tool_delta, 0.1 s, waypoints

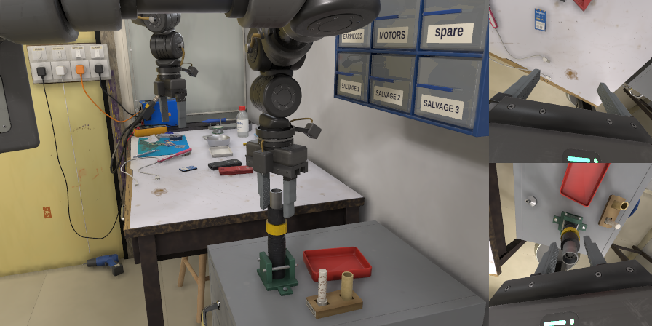R 51 303 711, 1 100 0, 69 0 -73, 49. L -213 221 1170, 0 100 0, 55 0 -83, 110. Base. Camera 460, -1 29 96, 100 3 0

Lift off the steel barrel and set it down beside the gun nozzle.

R500500489500500498500 L500500500 B500500500
